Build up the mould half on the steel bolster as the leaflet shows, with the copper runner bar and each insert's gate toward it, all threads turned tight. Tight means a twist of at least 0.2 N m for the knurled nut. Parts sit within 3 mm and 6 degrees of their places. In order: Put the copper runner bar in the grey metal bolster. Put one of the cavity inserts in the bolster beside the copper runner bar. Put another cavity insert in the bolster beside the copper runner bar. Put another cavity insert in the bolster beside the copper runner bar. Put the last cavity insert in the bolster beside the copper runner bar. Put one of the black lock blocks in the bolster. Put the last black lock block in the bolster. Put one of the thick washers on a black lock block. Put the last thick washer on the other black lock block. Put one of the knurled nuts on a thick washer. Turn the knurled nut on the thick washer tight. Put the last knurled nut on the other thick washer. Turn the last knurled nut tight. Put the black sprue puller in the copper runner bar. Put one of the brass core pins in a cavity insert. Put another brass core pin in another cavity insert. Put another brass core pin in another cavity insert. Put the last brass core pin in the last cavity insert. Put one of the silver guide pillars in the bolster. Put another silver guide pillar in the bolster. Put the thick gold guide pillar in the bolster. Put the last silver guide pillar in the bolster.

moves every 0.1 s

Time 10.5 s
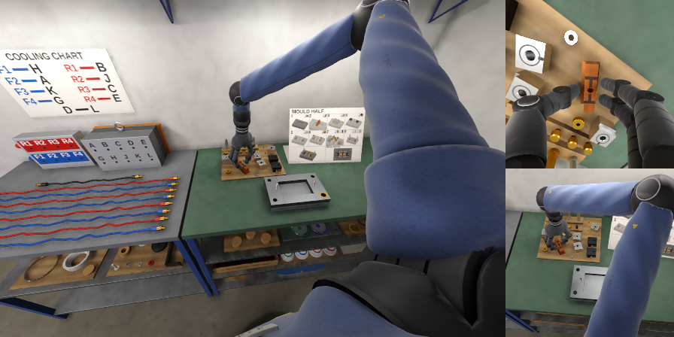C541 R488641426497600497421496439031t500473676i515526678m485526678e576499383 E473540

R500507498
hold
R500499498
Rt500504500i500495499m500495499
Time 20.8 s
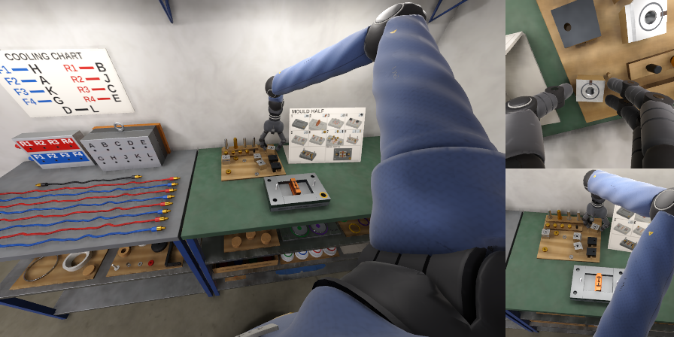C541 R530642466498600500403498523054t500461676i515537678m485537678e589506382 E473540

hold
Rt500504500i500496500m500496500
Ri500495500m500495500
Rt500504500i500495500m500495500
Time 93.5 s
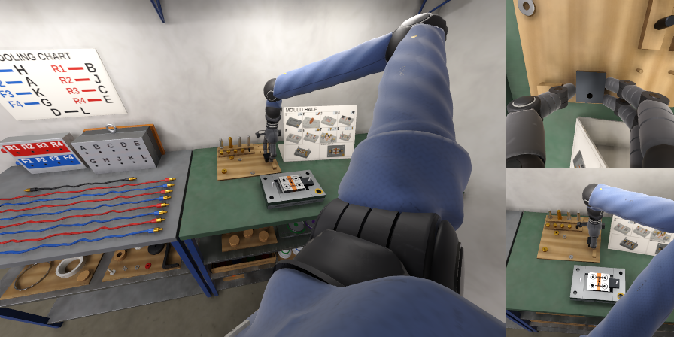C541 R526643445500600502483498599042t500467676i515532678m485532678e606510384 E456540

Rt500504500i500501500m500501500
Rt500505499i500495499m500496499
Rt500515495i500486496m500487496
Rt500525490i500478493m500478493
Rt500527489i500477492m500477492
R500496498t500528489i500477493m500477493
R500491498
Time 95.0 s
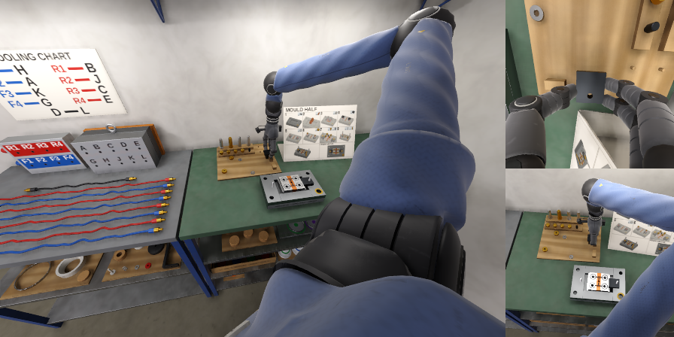C541 R526636445500600501483498599038t500470676i515530678m485530678e607508383 E456540

R500492497500495500500
R500487494500488500500
R500483489501480500500
R500482484500473499500
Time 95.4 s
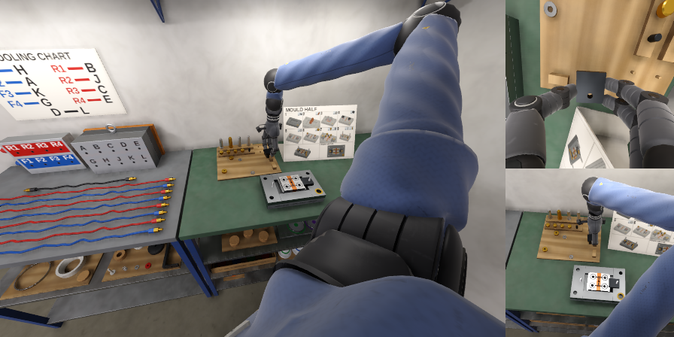C541 R526632443500600502467498594038t500470676i515530678m485530678e608505381 E456540

R500484480500470499500
R499485478500469499500
R500487477499468499500
R500488477499468499500
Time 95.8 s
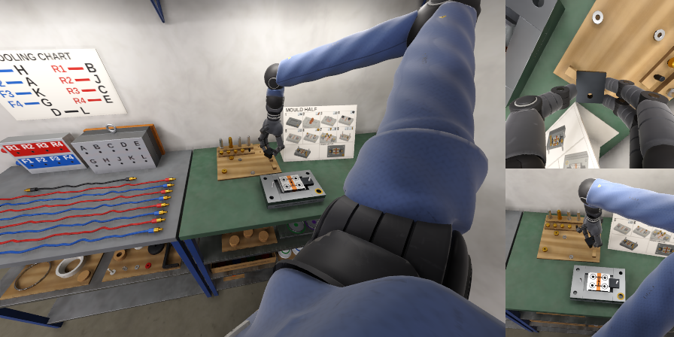C541 R526627435500600502428499570038t500470676i515530678m485530678e610500377 E456540

R500490477499469500500e504490492
R500490476499469500500
R500490476499469499500
R500491476499469499500
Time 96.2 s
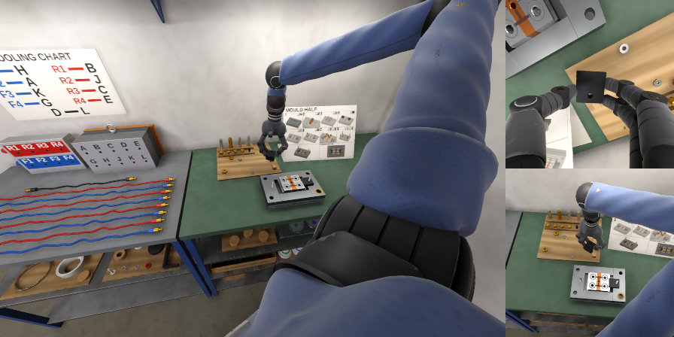C541 R526624426500600501405500530038t500470676i515530678m485530678e612495373 E456540

R500492476499468499500
R500492476499468500500
R500493475499469500500
R500494475499469499500
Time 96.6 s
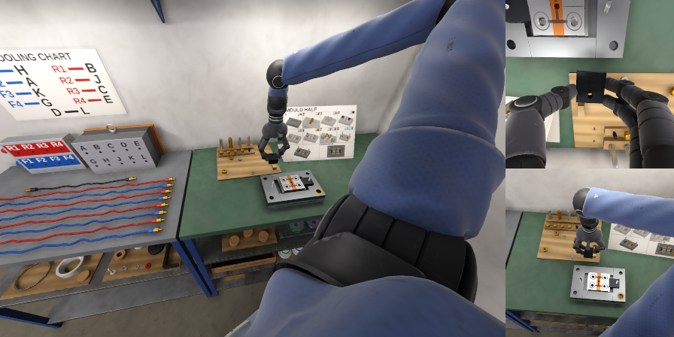C541 R526622416501600501401501484038t500470676i515530678m485530678e615492369 E456540

R500494476499469499500
R500495475499469499500
R500495475499469500500
R500495475499468500500
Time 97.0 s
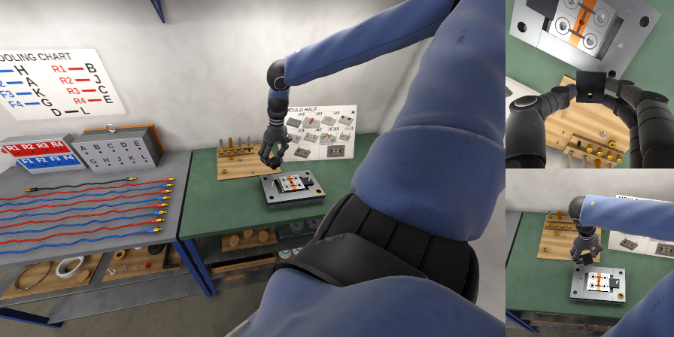C541 R526621406502600501419502441038t500470676i515530678m485530678e616488366 E456540

R500497475499468500500e501493493
R500498475499469499500e500493494
R500498475499469499500e501496496
R500499475498469500500e503498496
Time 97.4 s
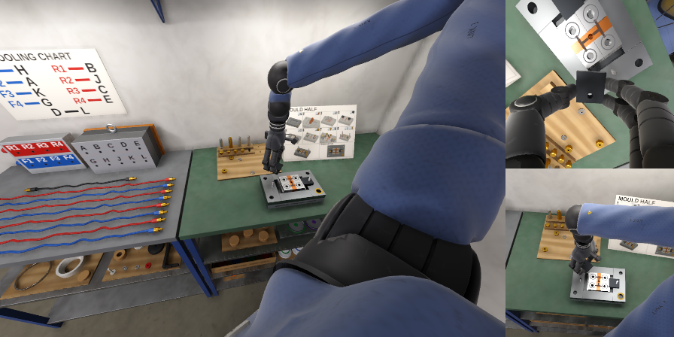C541 R526620396502600501454502411038t500470676i515530678m485530678e616484363 E456540

R500501475498468500500
R500504476499469500500
R500507480499471500500
R500511484498474499500
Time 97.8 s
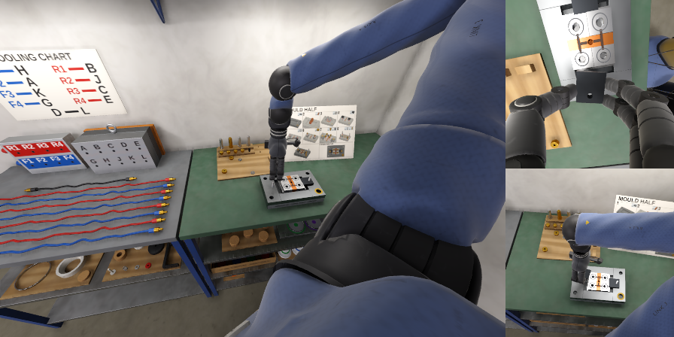C541 R526623387502600500498500400038t500470676i515530678m485530678e616484363 E456540

R500514489499482499500
R499513495500491500500
R500507498
hold
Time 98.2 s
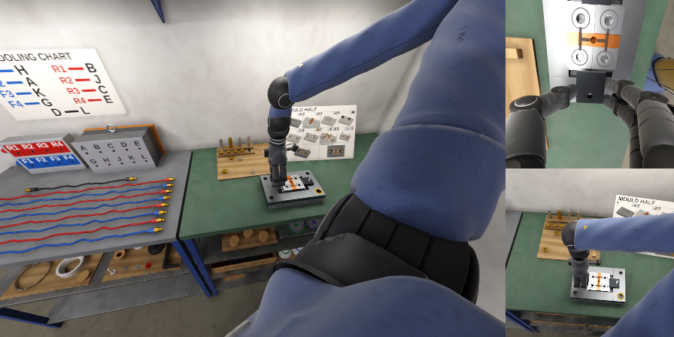C541 R526629384503600499516499401038t500470676i515530678m485530678e614487366 E456540

R500498498
hold
hold
R499500499
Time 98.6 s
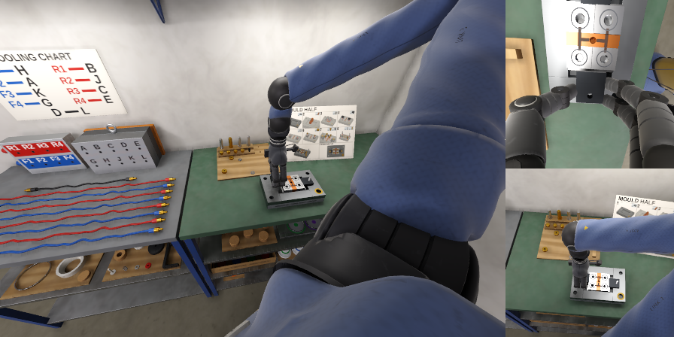C541 R526629384503600499516499401038t500470676i515530678m485530678e614487366 E456540

R498502498
R498504498
R499504498
hold
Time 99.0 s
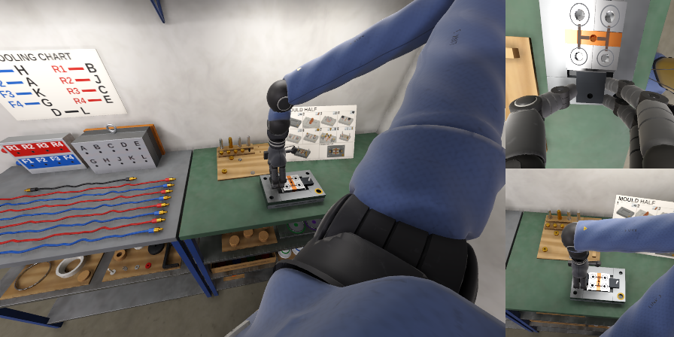C541 R525631384503600499516499401038t500470676i515530678m485530678e614488368 E456540

hold
hold
hold
R499500499
R499502499
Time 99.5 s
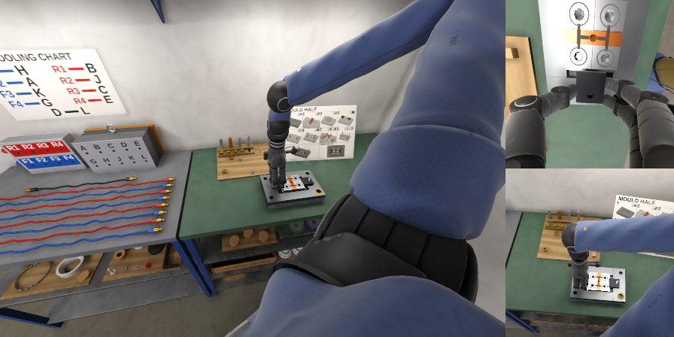C541 R525632384503600499516499401038t500470676i515530678m485530678e613488368 E456540

R500503498
R500503498
R500504499
R500505499
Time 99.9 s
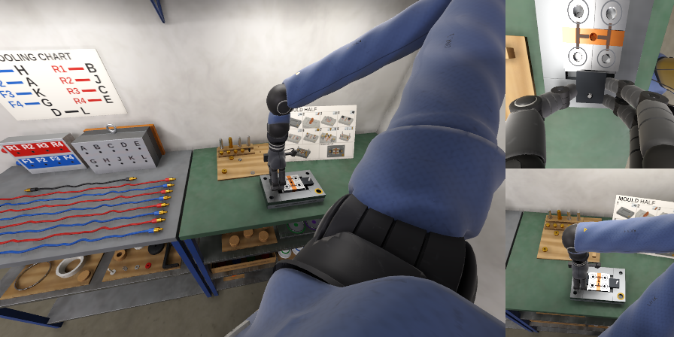C541 R525635384503600499516499401038t500470676i515530678m485530678e613490369 E456540

R500506498
R500506498
R499503499
hold
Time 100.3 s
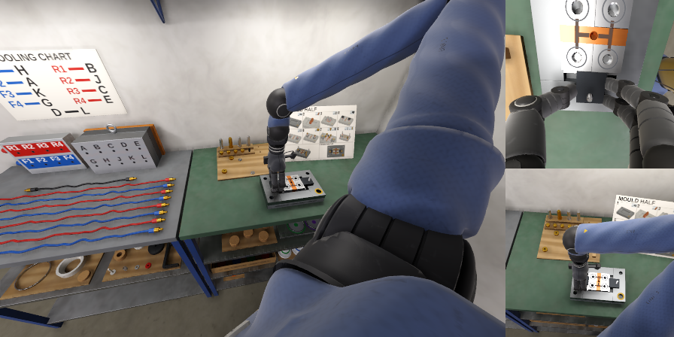C541 R525637384503600499516499401038t500470676i515530678m485530677e613492371 E456540

hold
R500501499t500520493i500482495m500482495
Rt500507498i500494499m500494499
Rt500499500i500501500m500501500
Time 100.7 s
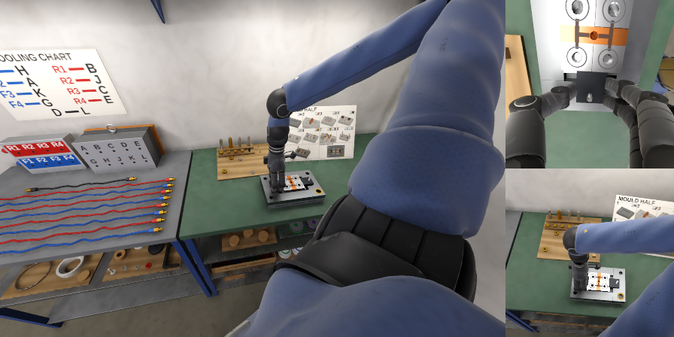C541 R525637384503600499516499401038t500470676i515531678m485530678e613492371 E456540

Rt500498500i500502500m500502500
Rt500497500i500503500m500504500
Rt500497500i500503500
Ri500503500
Rt500497501i500503500m500503501
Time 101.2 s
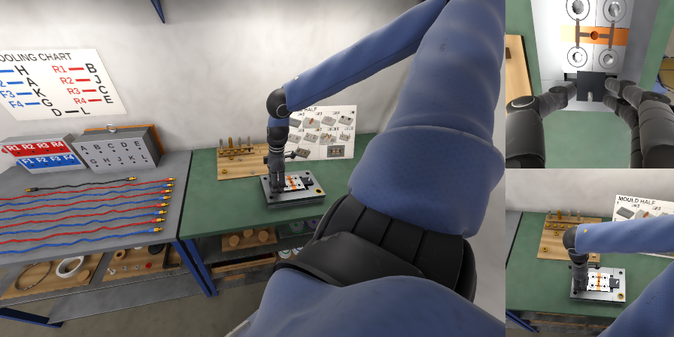C541 R525637384503600499516499401044t500467675i515534678m485533677e613492371 E456540

Ri500503500
Rt500497501m500504501
Rt500496501i500501500
Rm500504501
Ri500499500m500504501
R500501498500500500500t500496501m500504501
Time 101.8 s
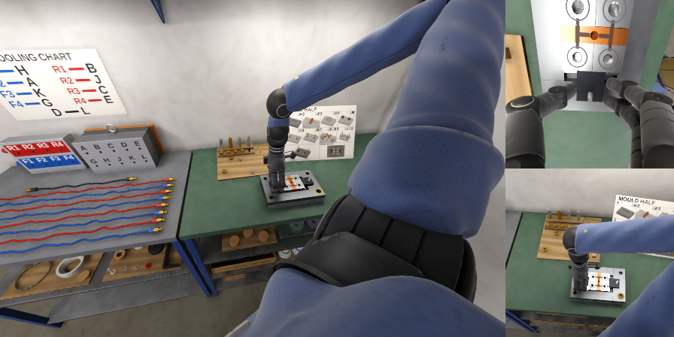C541 R525637384503600500516499401046t500466675i515536678m485534677e613492371 E456540

Rm500505501
R500500498
R500493499
R500486499
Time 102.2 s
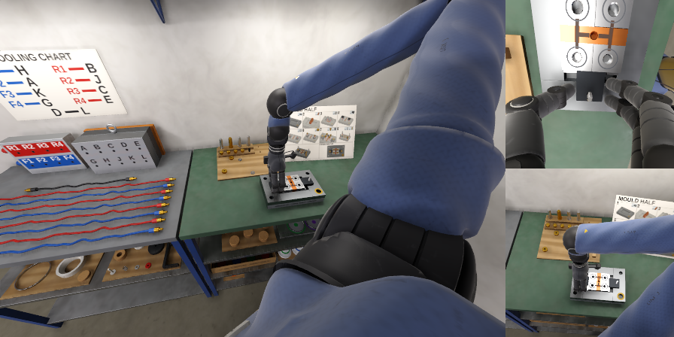C541 R525637384503600500516499401049t500464676i515535678m485536678e613492370 E456540

R500482498m500499500
R500482497t500501500m500498500
R500488498
Rt500501500m500498500e502499498
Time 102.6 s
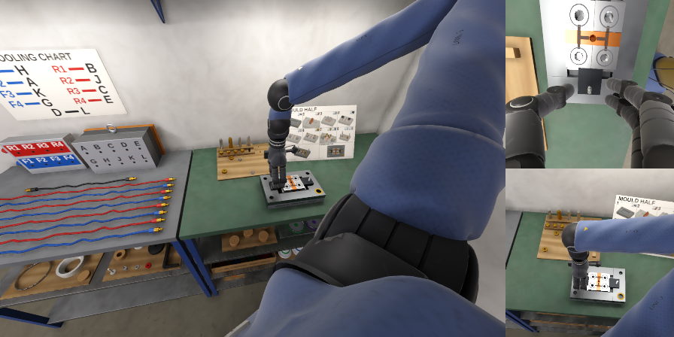C541 R525630384503600500516499401050t500464676i515535678m485537678e614488367 E456540

Rt500499500
Rt500499500
Ri500501500
Rt500492503i500508503m500508502
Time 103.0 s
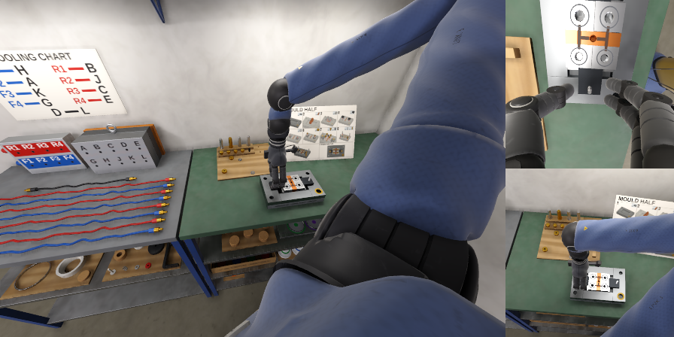C541 R525630384503600499516499401050t500463676i515535678m485536678e614487367 E456540

Rt500474505i500522504m500526504
Rt500456503i500541503m500538503
Rt500454498i500542499m500546498
Rt500471496i500531497m500533496
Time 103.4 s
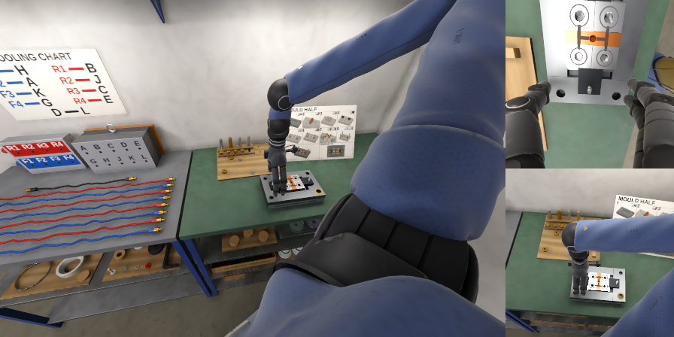C541 R525630384503600499516499401138t500417680i515577682m485578681e614487367 E456540

Rt500485496i500519496m500519496
Rt500493497
hold
R499498500t500503499i500497499m500497499
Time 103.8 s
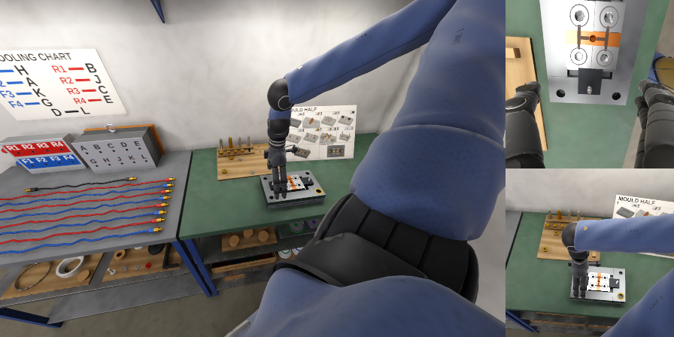C541 R525630384503600499516499401153t500408676i515590679m485590678e614487367 E456540

R496493504t500512500i500489500m500489500
R491488510t500513500m500489499
R483489521501498501500t500511500i500490500m500489500
R477493531t500508500i500490500m500489500
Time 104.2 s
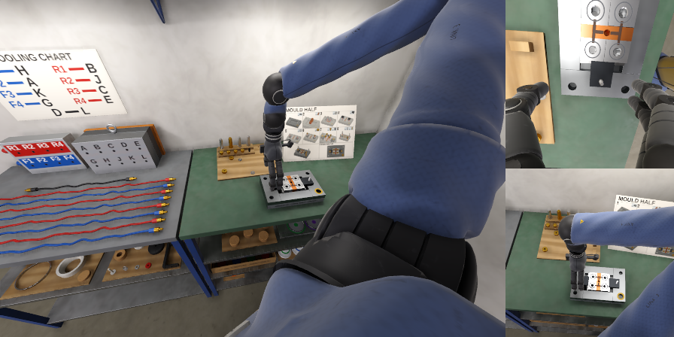C541 R520627391502600500517500401132t500422677i515577679m485576678e611485368 E456540

R473497538500498501500t500506500i500490499m500488500e473498517
R471498540500497501500t500505500i500490499m500488500e470497517
R472499539501497502500t500506500i500490500m500489500e470498516
R472500538501497502500t500507500i500488500m500488500e472500516
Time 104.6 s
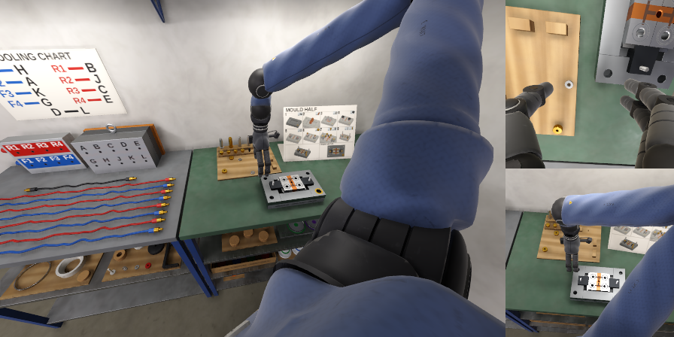C541 R508627408501600499521499402112t500429677i515564678m485562678e597483375 E456540

R477508532t500508500i500488500m500488500
R482518524501498502500t500508500i500489500m500488500
R490521514t500509500i500488500m500488498
R496518505t500509500i500488495m500488493
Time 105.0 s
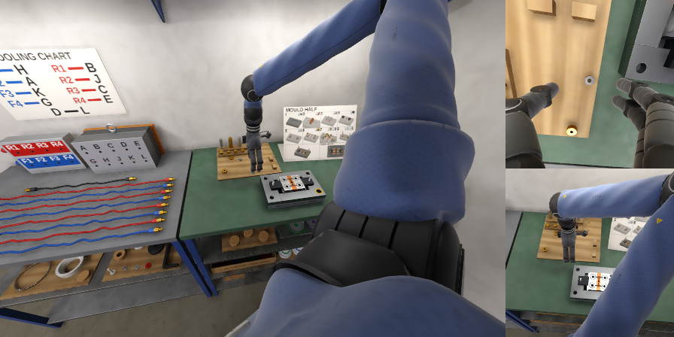C541 R502634418500600499523499403087t500439677i515550678m485548677e586485382 E456540

R500509499t500509500i500488490m500488487
Rt500509500i500487483m500488484
R500498498t500509498i500489486m500489488
Rt500511492i500489491m500490494
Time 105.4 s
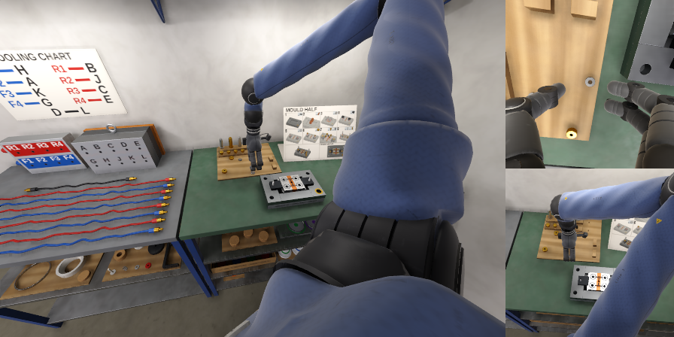C541 R502636418499600500523500403060t500450676i515533661m485532661e586487383 E456540

Rt500512487i500490497m500490498
Rt500513484i500494500m500495500
Rt500512488i500495500m500496500
Rt500509494
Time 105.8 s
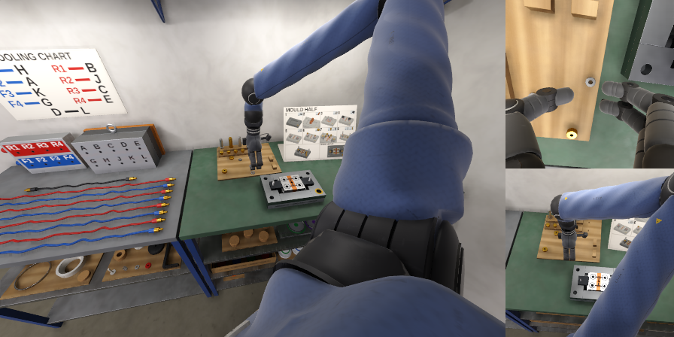C541 R502636418499600500523500403039t500465660i515526660m485526660e586487383 E456540

Rt500507498
Rt500505500
Rt500502500i500499500
Rt500503500
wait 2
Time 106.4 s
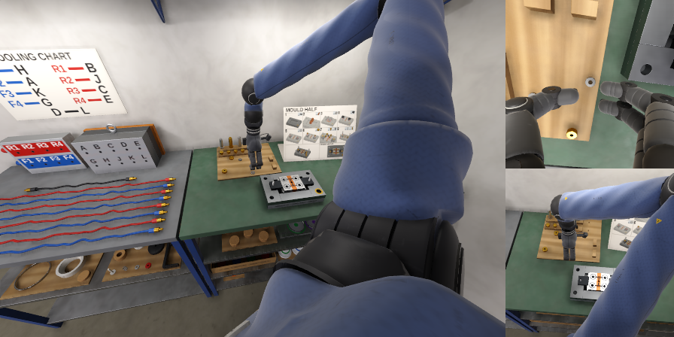C541 R502636418499600500523500403028t500474658i515524660m485524660e586487383 E456540

hold
R499505498
R499513498500499500500
R498519498500499499500
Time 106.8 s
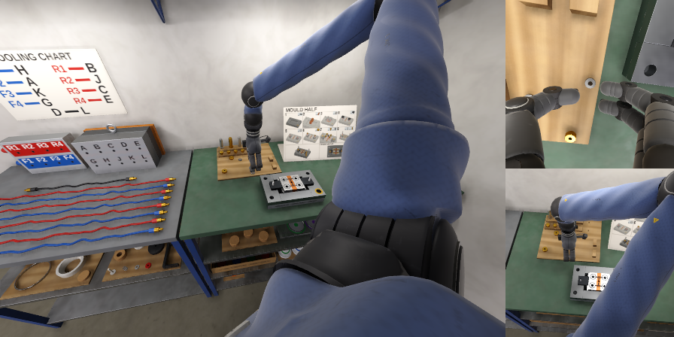C541 R502640418500600500524500403028t500474658i515524660m485524660e585488384 E456540

R499521498
R499521498
R499520498
R500516499
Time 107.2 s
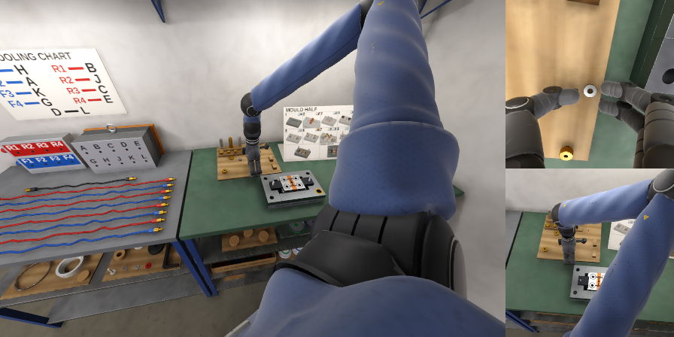C541 R501649417501600500524500403028t500474658i515524660m485524660e581492388 E456540

R500511499
hold
Rt500503500i500497500m500496500
Rt500511501i500491501m500488501
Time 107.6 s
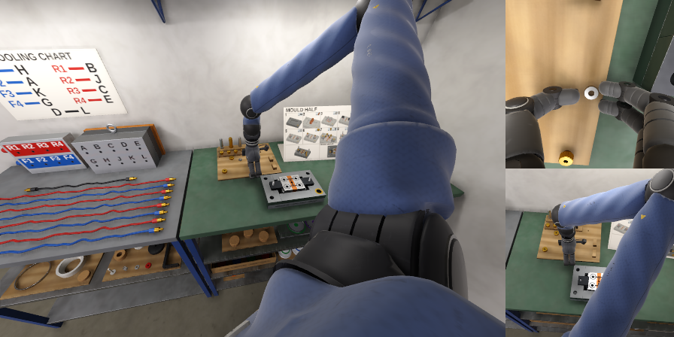C541 R501651418501600499524499403027t500474658i515522660m485524660e580494389 E456540

Ri500496501
R501502498t500510500i500495500m500495500
Rt500498500i500495500m500496500
Rt500502497i500494497m500496498
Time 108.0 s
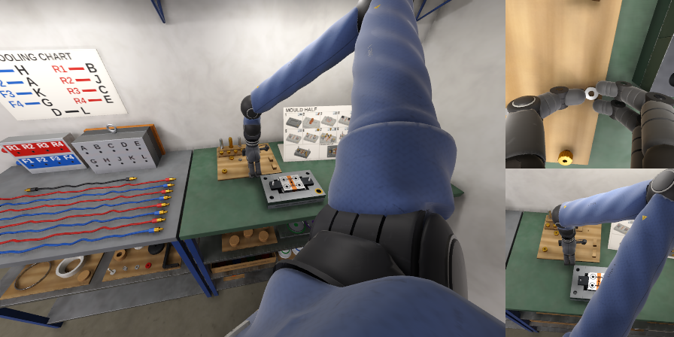C541 R501651418500600500524500403012t500482658i515517660m485515660e580494390 E456540

Rt500508494i500488494m500491495
Rt500514491i500486492m500489493
R500501499m500491494
R500495499t500515492i500483493m500490496
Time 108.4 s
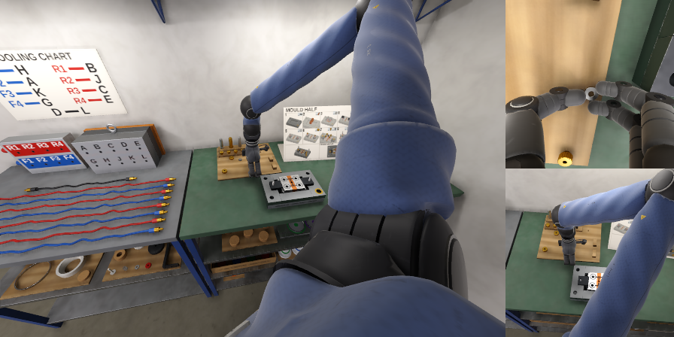C541 R501651418501600499524499403007t500483656i515517660m485507655e579494390 E456540

R500488499i500482492m500493498
R500482498t500513494i500481491m500498501
R500480498t500508497i500482491m500502503
R500486498t500494506i500505503m500510506
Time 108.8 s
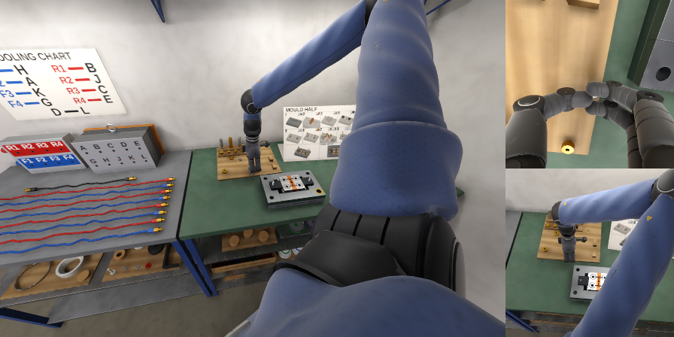C541 R501645417500600500524500403000t500492653i515504655m485504655e582491387 E456540

hold
Ri500508504
hold
hold
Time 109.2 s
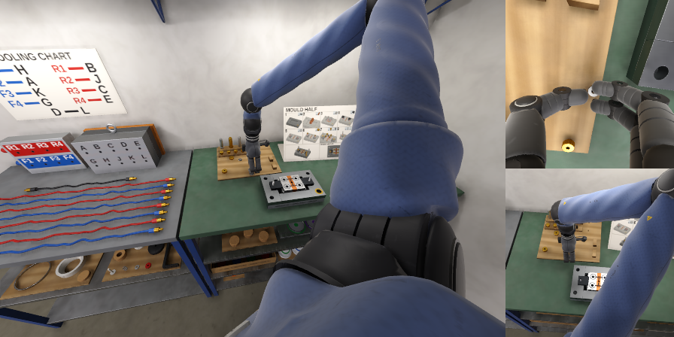C541 R501645417500600500524500403004t500486659i515512660m485512660e582491386 E456540

R500495498500493500500t500494500i500506500m500506500
R500492498500485500500t500488500i500512500m500512500
R500490498500478500500
R500491498500472500500
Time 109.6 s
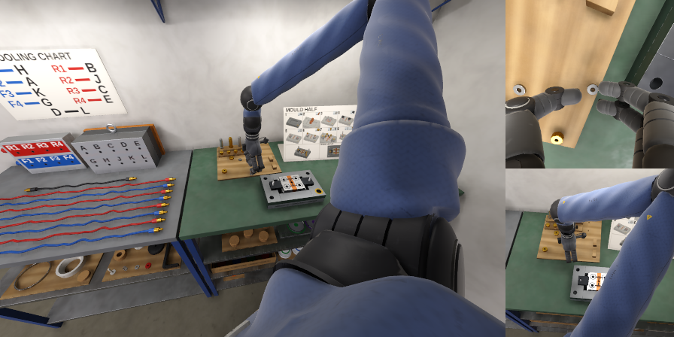C541 R501642417500600500542500409022t500477659i515521660m485521660e582488385 E456540

R500491498500469500500
R500491499500468500500
R499490498500467500500
R499491497500467501500
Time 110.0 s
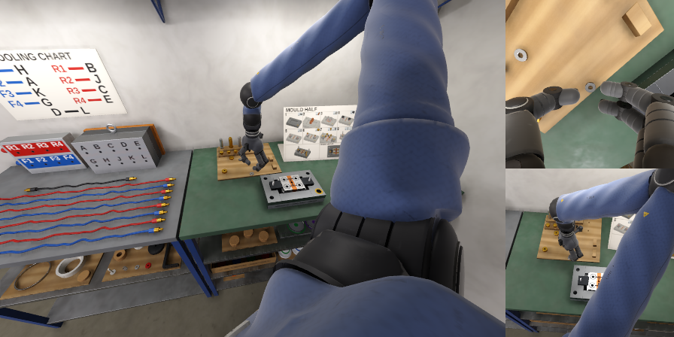C541 R501639417500600500579500438028t500474659i515524660m485524660e579483383 E456540

R497494495500467501500
R497497493500467500500
R497501494500467500500
R498504496500468500500
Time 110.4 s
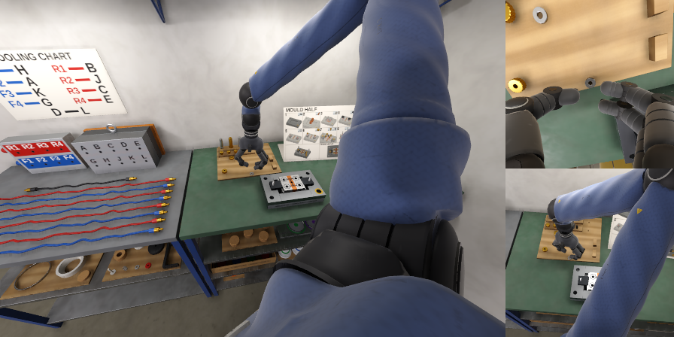C541 R500639415500600500599500489028t500474659i515524660m485524660e575478381 E456540

R499506497500468500500
R500506498500468501500e500507505
R500506498500468501500e508515508
R501507498501470501500e504512507
